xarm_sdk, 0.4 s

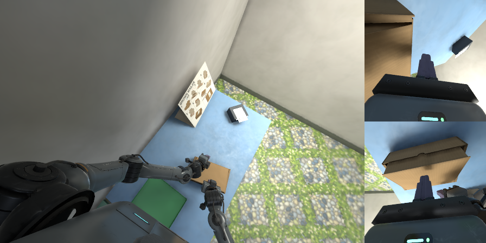R 255 -135 962, 31 5 -95, -14 99 0, 0. L 396 -65 913, 62 -23 -75, 78 16 60, 0. Base. Camera 209 28 1878, 32 18 -93, 49 -87 0
right.set_servo_cartesian([254.8, -135.1, 962.3, 179.8, 18.3, -171.9])
right.set_gripper_position(0)
left.set_servo_cartesian([395.6, -65.2, 912.9, 141.2, 16.1, 89.2])
left.set_gripper_position(0)
base.move(0.0, 0.0, 0.0)

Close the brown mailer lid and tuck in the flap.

right.set_servo_cartesian([268.1, -135.7, 923.1, 180.1, 15.0, -171.8])
left.set_servo_cartesian([360.4, -1.0, 943.2, 161.7, 17.2, 114.2])
left.set_gripper_position(286)
base.move(-0.1, -0.1, 0.0)
